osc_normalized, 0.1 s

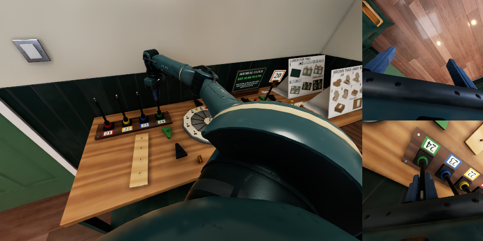R 564 -481 157, 0 0 -100, -17 98 0, 11. L 291 439 221, 0 0 -100, -12 99 0, 110. Base. Head -53 40. Camera 80 -68 505, 46 -61 -64, -80 -60 0

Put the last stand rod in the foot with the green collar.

[0.000, 0.000, 0.000, 0.000, 0.000, 0.000, 0.53, 0.000, 0.000, 0.000, 0.000, 0.000, 0.000, -1.00, 0.000, 0.000, 0.000, 0.000, 0.000]
